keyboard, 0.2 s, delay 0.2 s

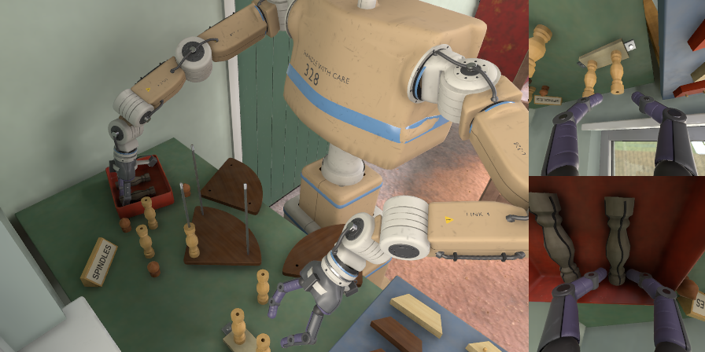R -413 781 796, -23 97 -11, 44 0 -90, 28, tips 0 -23 145, 0 22 146. L 30 659 340, -60 77 -24, 37 0 -93, 42, tips 0 30 146, 0 -29 147. Base. Camera 802, 0 66 75, 100 0 0

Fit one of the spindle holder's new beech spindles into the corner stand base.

R> d1 r7 z6
